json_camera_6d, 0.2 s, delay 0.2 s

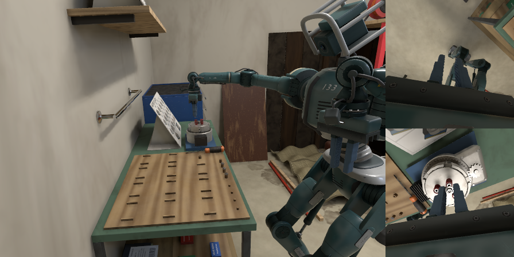R 14 -87 1453, 6 95 30, 17 -30 94, 15. L 341 83 572, 6 95 30, -44 -25 86, 21. Base. Camera 536, -5 -95 -30
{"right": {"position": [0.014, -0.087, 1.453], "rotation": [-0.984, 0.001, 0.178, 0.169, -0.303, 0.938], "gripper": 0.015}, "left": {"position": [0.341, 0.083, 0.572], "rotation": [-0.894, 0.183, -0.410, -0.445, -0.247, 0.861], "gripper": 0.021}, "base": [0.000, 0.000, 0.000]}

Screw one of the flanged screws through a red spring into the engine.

{"right": {"position": [0.014, -0.084, 1.452], "rotation": [-0.984, 0.000, 0.177, 0.168, -0.305, 0.937], "gripper": 0.006}, "left": {"position": [0.341, 0.083, 0.572], "rotation": [-0.894, 0.183, -0.409, -0.445, -0.248, 0.861], "gripper": 0.021}, "base": [0.000, 0.000, 0.000]}
